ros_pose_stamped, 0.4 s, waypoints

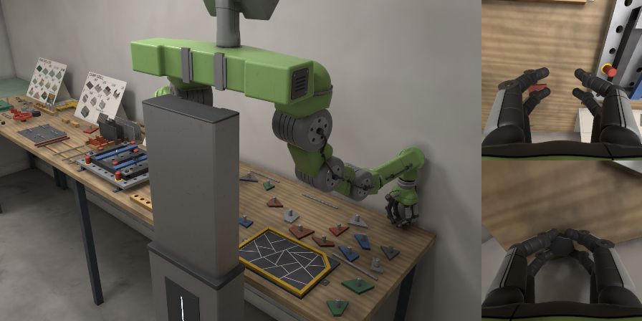R 616 -316 27, 4 0 -100, 33 94 1, 8, tips 19 -12 145, 18 13 145, -18 18 146, -18 -17 146. L 276 551 155, -1 0 -100, 2 100 0, 39, tips 18 27 146, 18 -28 146, -18 -27 146, -18 27 146. Base. Camera -784 -723 873, 70 58 -41, 64 -77 0
right_pose: {position: {x: 0.6160, y: -0.3159, z: 0.0268}, orientation: {x: 0.166, y: 0.986, z: 0.004, w: 0.018}}
right_gripper: {position: 0.0085}
right_thumb: {thumb_x: 0.0190, thumb_y: -0.0117, thumb_z: 0.1450}
right_index: {index_x: 0.0184, index_y: 0.0128, index_z: 0.1452}
right_middle: {middle_x: -0.0184, middle_y: 0.0177, middle_z: 0.1461}
right_ring: {ring_x: -0.0184, ring_y: -0.0174, ring_z: 0.1461}
left_pose: {position: {x: 0.2764, y: 0.5513, z: 0.1552}, orientation: {x: -0.011, y: -1.000, z: 0.001, w: 0.003}}
left_gripper: {position: 0.0385}
left_thumb: {thumb_x: 0.0181, thumb_y: 0.0270, thumb_z: 0.1462}
left_index: {index_x: 0.0184, index_y: -0.0276, index_z: 0.1462}
left_middle: {middle_x: -0.0184, middle_y: -0.0269, middle_z: 0.1464}
left_ring: {ring_x: -0.0184, ring_y: 0.0269, ring_z: 0.1462}
base: {forward: 0.0000, left: 0.0000, turn_left: 0.000}

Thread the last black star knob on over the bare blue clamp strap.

right_pose: {position: {x: 0.5970, y: -0.3151, z: 0.0619}, orientation: {x: 0.167, y: 0.986, z: 0.001, w: 0.008}}
right_gripper: {position: 0.0000}
right_thumb: {thumb_x: 0.0183, thumb_y: 0.0077, thumb_z: 0.1353}
right_index: {index_x: 0.0184, index_y: -0.0154, index_z: 0.1295}
right_middle: {middle_x: -0.0184, middle_y: -0.0159, middle_z: 0.1285}
right_ring: {ring_x: -0.0184, ring_y: 0.0165, ring_z: 0.1285}
left_pose: {position: {x: 0.2762, y: 0.5514, z: 0.1552}, orientation: {x: -0.011, y: -1.000, z: 0.001, w: 0.002}}
left_gripper: {position: 0.0382}
left_thumb: {thumb_x: 0.0181, thumb_y: 0.0268, thumb_z: 0.1462}
left_middle: {middle_x: -0.0184, middle_y: -0.0270, middle_z: 0.1463}
left_ring: {ring_x: -0.0184, ring_y: 0.0264, ring_z: 0.1461}
base: {forward: 0.0001, left: 0.0000, turn_left: 0.000}
